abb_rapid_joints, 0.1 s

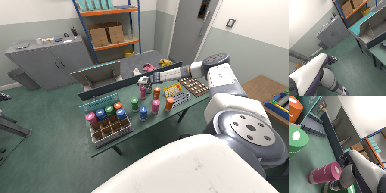R joints 83 58 -117 86 38 -14 38, 641 -350 151, 27 -14 -95, 84 51 17, 49, tips 15 3 125, 15 91 126, 6 44 74, -10 40 66, -21 39 60. L joints 85 51 -78 68 -107 61 -162, 713 396 350, 0 0 -100, -100 0 0, 96, tips 15 12 123, 21 -106 124, 4 -106 125, -13 -107 122, -28 -104 102. Torso joints 829. Base. Camera 116 -41 737, 55 -35 -76, -53 -85 0
T_ROB_R: MoveAbsJ [83.0,58.0,-116.8,86.1,38.3,-14.3,38.2], vmax, fine, tool0;
T_ROB_R: g_MoveTo 49.4;
T_ROB_R: Set_thumb [15.0,2.7,124.6];
T_ROB_R: Set_index [14.8,90.7,125.7];
T_ROB_R: Set_middle [6.4,43.6,74.2];
T_ROB_R: Set_ring [-9.6,40.4,66.0];
T_ROB_R: Set_little [-21.0,38.7,59.8];
T_ROB_L: MoveAbsJ [84.8,51.4,-78.0,68.0,-106.9,60.7,-161.8], vmax, fine, tool0;
T_ROB_L: g_MoveTo 96.0;
T_ROB_L: Set_thumb [15.1,12.0,123.1];
T_ROB_L: Set_index [21.1,-105.6,124.2];
T_ROB_L: Set_middle [4.0,-106.2,125.3];
T_ROB_L: Set_ring [-12.5,-106.9,121.5];
T_ROB_L: Set_little [-28.1,-104.4,102.2];
Set_torso [829.1];
Set_base [0.0,0.0,0.0];

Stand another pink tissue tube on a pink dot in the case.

T_ROB_R: MoveAbsJ [80.3,57.7,-114.6,85.2,36.0,-14.0,39.3], vmax, fine, tool0;
T_ROB_R: g_MoveTo 49.2;
T_ROB_R: Set_thumb [15.0,2.5,124.5];
T_ROB_R: Set_index [14.8,90.9,125.7];
T_ROB_R: Set_middle [6.4,43.8,73.7];
T_ROB_R: Set_ring [-9.6,40.5,65.4];
T_ROB_R: Set_little [-20.7,38.6,59.9];
T_ROB_L: MoveAbsJ [84.8,51.6,-78.0,68.1,-106.9,60.6,-161.8], vmax, fine, tool0;
